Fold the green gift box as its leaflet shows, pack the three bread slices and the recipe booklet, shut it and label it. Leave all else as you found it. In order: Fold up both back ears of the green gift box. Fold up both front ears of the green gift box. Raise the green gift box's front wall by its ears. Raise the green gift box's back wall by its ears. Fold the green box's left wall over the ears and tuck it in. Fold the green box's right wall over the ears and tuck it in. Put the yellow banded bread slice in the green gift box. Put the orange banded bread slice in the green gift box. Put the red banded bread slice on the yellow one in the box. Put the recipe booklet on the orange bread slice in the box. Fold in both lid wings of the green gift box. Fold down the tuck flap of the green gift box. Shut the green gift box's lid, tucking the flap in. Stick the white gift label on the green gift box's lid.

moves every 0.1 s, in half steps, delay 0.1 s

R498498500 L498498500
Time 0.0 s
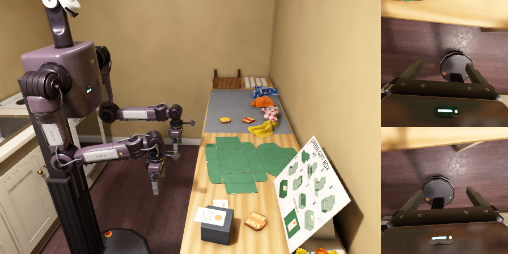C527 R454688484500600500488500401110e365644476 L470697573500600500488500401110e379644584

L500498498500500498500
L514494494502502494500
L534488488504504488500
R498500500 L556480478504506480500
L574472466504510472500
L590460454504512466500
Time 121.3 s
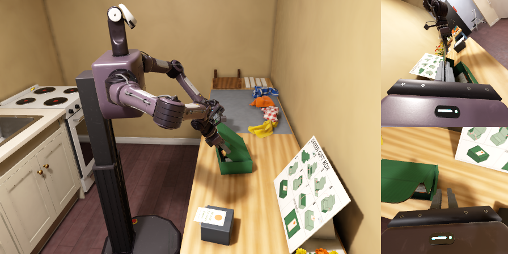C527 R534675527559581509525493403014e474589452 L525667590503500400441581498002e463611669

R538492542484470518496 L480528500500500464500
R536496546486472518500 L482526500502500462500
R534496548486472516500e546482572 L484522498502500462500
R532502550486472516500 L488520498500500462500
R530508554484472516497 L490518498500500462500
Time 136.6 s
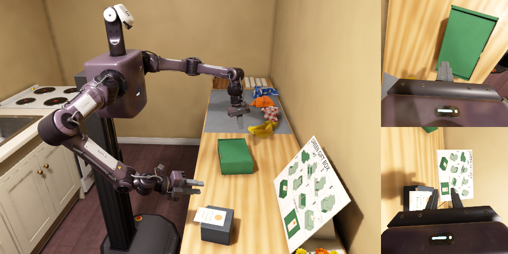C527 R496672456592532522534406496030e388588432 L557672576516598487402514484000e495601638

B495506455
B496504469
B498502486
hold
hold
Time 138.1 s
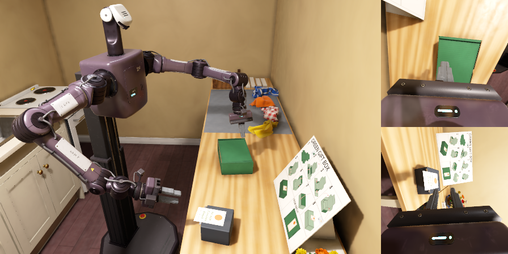C527 R478675446594532509533406491030e371590437 L555673556514598484401514498000e503601626

R528572504498502494500e572570500
R524568504500502494500e566570508
R526556506498500494497e562562512
R530538506
R534522506500502500496
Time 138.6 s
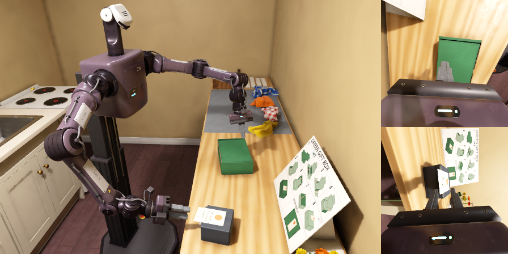C527 R486695446596526508527404492030e391607437 L556673556514598484401514498000e503601626

R534512504500502500500
R530506504500500500496
R518496504
R506486502
R498488502
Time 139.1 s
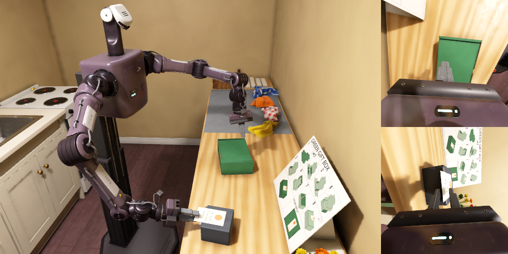C527 R495698447596526508526404492022e397612438 L556673556514598485401514498000e503601626

hold
hold
R500498502498500500478
hold
hold
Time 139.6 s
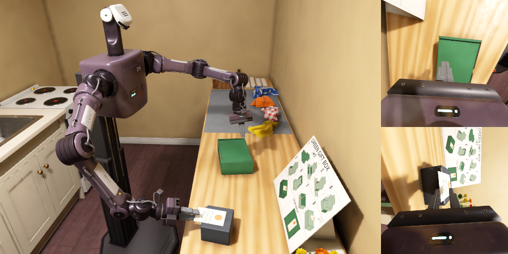C527 R495697447596526508527404492022e396611438 L555673556514598484401514498000e503601626

hold
hold
hold
hold
hold
hold
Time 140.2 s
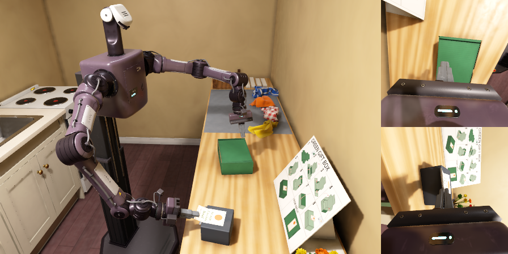C527 R495697447596526508526404493000e396611438 L556673556514598484401514498000e503601626

hold
R496498502
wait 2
R494486504
R490472504
R486452506
R488434506
R490426504
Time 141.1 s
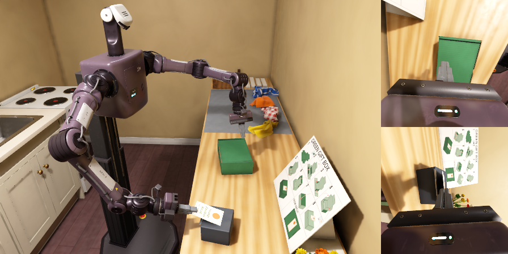C527 R493689447596526508527404493000e392606436 L555673556514598484401514498000e503601626

R494430512
R514456548500496500500
R534486586502494500500
R544498604502492500500e552520500
R544500606500492500500
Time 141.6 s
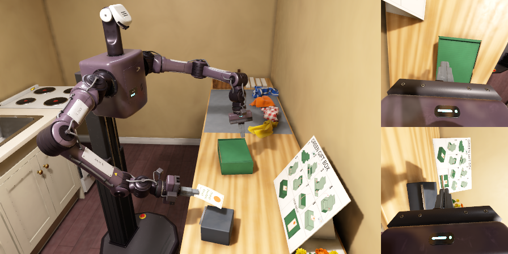C527 R497678460596526511527404493000e386600435 L555673556514598485401514498000e503601626

R542498604498492500500
R538500604500494502500
R540498604500494502500
R542496604500492500500e570532520
R542498604500492500500e572530524
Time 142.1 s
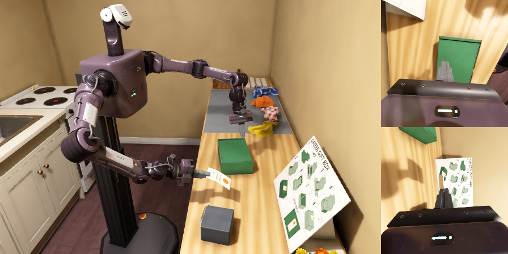C527 R509678488595527517528404495000e402608437 L555673556514598484401514498000e503601626

R542498604500492502500e570532530
R540498604500494502500e568532534
R540498602500494500500e568532540
R540498602500492500500e568530546
R540498602500492502500e566526550
